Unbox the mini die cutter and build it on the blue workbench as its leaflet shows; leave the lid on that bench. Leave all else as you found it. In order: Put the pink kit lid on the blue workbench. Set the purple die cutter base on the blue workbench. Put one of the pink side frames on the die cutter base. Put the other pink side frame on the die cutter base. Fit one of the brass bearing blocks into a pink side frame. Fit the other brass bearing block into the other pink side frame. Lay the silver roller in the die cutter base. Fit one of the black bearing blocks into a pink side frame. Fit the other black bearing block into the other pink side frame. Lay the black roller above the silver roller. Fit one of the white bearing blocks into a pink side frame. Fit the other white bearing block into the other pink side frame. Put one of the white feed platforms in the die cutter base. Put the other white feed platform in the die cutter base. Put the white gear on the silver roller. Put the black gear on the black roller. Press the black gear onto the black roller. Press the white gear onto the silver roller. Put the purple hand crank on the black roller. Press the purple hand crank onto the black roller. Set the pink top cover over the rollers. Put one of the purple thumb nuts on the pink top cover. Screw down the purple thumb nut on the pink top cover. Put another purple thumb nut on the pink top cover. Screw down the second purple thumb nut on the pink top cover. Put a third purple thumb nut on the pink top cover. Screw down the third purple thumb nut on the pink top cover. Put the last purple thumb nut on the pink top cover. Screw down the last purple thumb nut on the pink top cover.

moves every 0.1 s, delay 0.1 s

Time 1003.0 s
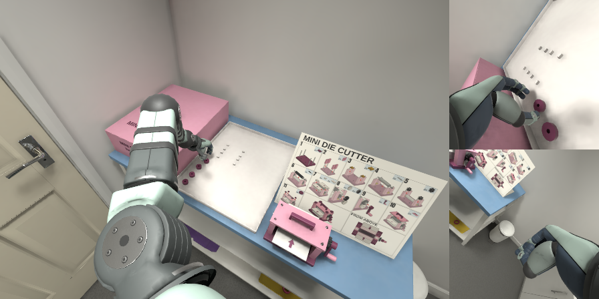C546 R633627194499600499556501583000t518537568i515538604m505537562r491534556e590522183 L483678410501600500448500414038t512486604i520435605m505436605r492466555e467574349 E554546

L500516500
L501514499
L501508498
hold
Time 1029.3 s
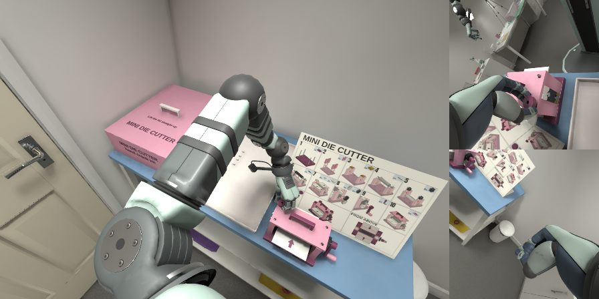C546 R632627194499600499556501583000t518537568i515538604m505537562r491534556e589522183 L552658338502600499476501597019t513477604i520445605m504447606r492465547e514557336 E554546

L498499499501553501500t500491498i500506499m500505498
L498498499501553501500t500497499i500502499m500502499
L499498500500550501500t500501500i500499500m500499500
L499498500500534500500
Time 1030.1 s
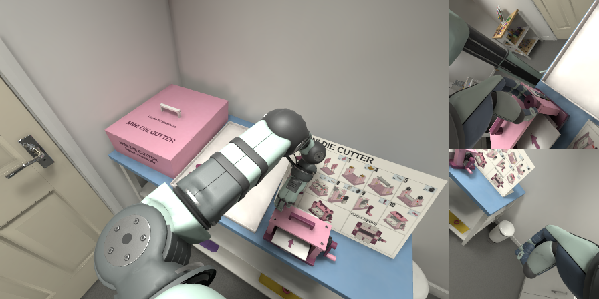C546 R632627194499600499556501583000t518537568i515538604m505537562r491534556e589522184 L552658338501600499564500577024t513480604i520442606m504444606r492464547e530565325 E554546

Lt500505500m500491499r500501504
Lt500503500m501495499r500501505
L498499499500496500500i500499500r500501505
L498500499500478500500r500501504
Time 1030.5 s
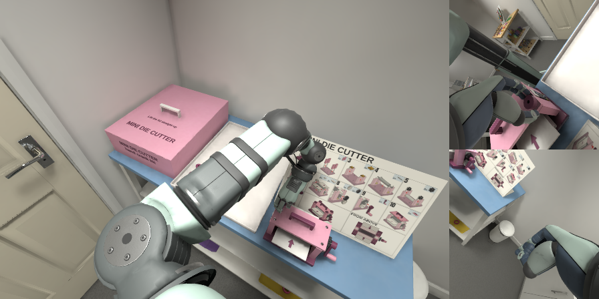C546 R632627194499600499556501583000t518537568i515538604m505537562r491534556e589522184 L552658338501600499562501579035t513484604i520437606m505437605r492466552e530565325 E554546

L498500500500458499500
L497500501500449499500r500500502
L497500500499447499500
L498500499499447499500e467481518
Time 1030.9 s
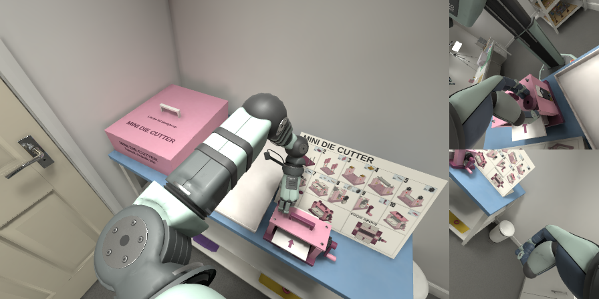C546 R632627194499600499556501583000t518537568i515538604m505537562r491534556e589522183 L552658338501600499497501600035t513484604i520437606m505437605r492466555e518559334 E554546

L499500499499447500500
L499499499500447500500
L501500499500448499500m499499501
L500500499500449499500
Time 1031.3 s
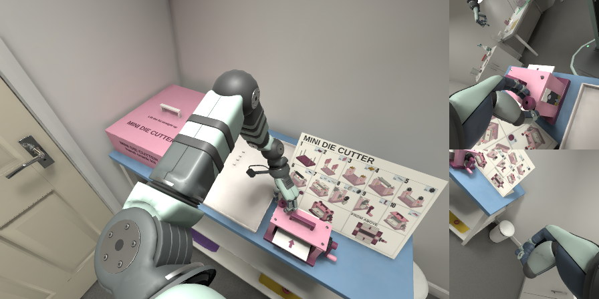C546 R632627194499600499556501583000t518537568i515538604m505537562r491534556e590522183 L552658338501600499427501568035t513484604i520437606m505437605r492466556e506551339 E554546

L499500499500450500500
L498499500500451500500
L499499501500453500500
L500499500500457500500
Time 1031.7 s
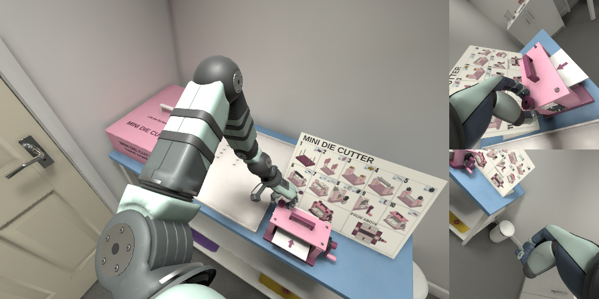C546 R632627194499600499556501583000t518537568i515538604m505537562r491534556e590522184 L552658338500600499400500502035t513484604i520437606m505437606r492466556e500546339 E554546

L500500500500461499500e508496495
L500500500500466499500
L499500501500470500500
L499499501500474500500
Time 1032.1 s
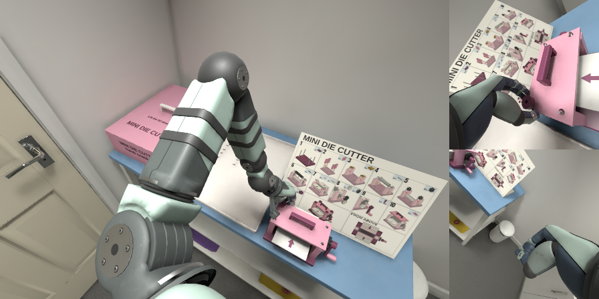C546 R632627194499600499556501583000t518537568i515538604m505537562r491534556e589522184 L552658338501600499412500452035t513484604i520437606m505437606r492466556e505544336 E554546

L499499500500476500500t500498500i500503500m500502500
L499499500500477500500t500495500i500506500m500506500
L499499500500478500500i500506500
L499499500500478500500t500495500i500506500m500506500
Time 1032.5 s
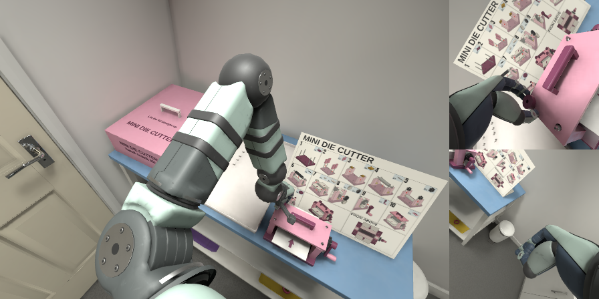C546 R632627194499600499556501583000t518537568i515538604m505537562r491534556e589522184 L552658338501600499433500426027t513481604i520442606m505442606r492466556e514543330 E554546

L499499500500478500500t500496500i500507500m500506500
L499499500501483500500t500496500i500501499m500501499
L498499500501491500500t500498500m500500499
L497500500500505500500t501495499i499505499m500504499r500500499
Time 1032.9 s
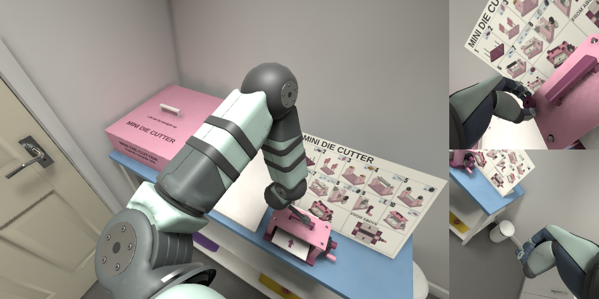C546 R632627194499600499556501583000t518537568i515538604m505537562r491534556e589522184 L552658338501600500452500412022t512478605i520444605m505444605r492466556e521544325 E554546

L498500500500517500500t502491498i499508499m500507498r500500498e481499516
L498500500500522500500t502488496i499510498m500509497r500500497
L498501500499523500500m500507497
L498500499499523500500t500489497r500500498
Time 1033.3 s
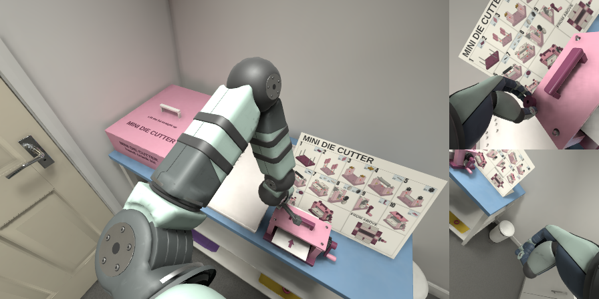C546 R632627194499600499556501583000t518537568i515538604m505537562r491534556e589522183 L552658338501600500430500429019t513477604i520445606m505446605r492466553e512543331 E554546

L498500498500523500500r500500498
L498500498500525500500m500505498r500500498
L498500498500527500500r500500498
L498500499500531500500
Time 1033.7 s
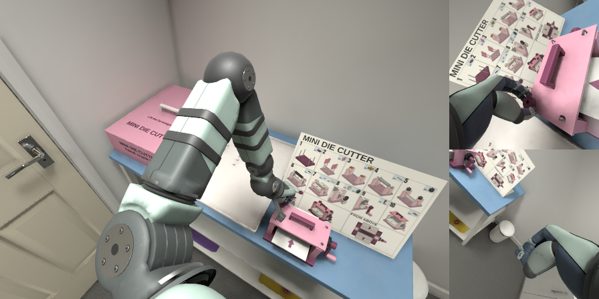C546 R632627194499600499556501583000t518537568i515538604m505537562r491534556e589522183 L552658338501600500409500458019t512477604i520445606m505446605r492466551e503544337 E554546

L498500499500535500500r500500498
L498500498500541500500
L498500498500546500500
L498500499500549500500t502488497r500499498
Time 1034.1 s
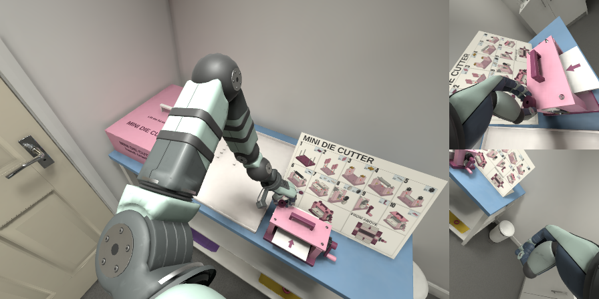C546 R632627194499600499556501583000t518537568i515538604m505537562r491534556e589522183 L553658338501600500401501516019t512477604i520445606m505446605r492466549e499547339 E554546

L498500499500550500500
L498499499500551501500
L498499499501552501500
L498499499501554500500t503488497r500499499
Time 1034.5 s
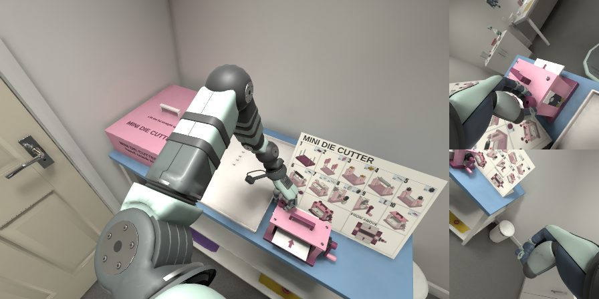C546 R632627194499600499556501583000t518537568i515538604m505537562r491534556e589522183 L552658338501600500439501579019t512477604i520445606m505446605r492465547e508552338 E554546

L498499499500554500500
L498499499500554501500
L498499499501553501500t501491498i499506499m500504499
L498498499501553501500t500497500i500502500m500501500
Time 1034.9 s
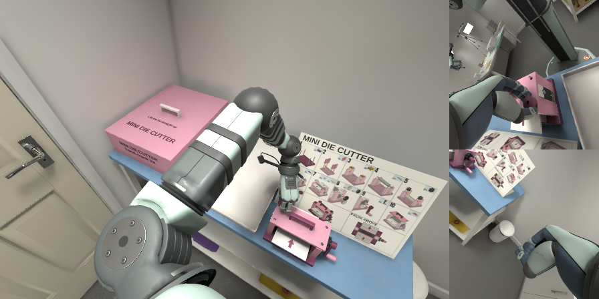C546 R632627194499600499556501583000t518537568i515538604m505537562r491534556e589522183 L552659338501600499515501599019t513478604i520445606m505446605r492464546e521561332 E554546

L499498499501551501500t499500500i500499500m500499500
L499498500500534500500t500501500
L499498500500516500500m500499499
Lt500501500i500500499m500499500
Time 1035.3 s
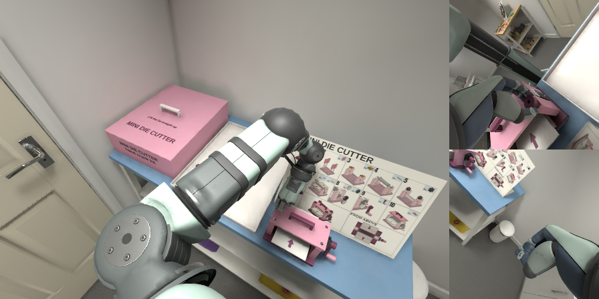C546 R632628194499600499556501583000t518537568i515538604m505537562r491534556e589522184 L552658338501600499563500578023t513479605i521443606m505444605r492464546e530565325 E554546

L498500500t500503500i500498500m500497500
Lt500506500i499493499m500492500r500501503
Lt500505500m500492500r500501504
Lt500503500i499496500m500495500r500501504
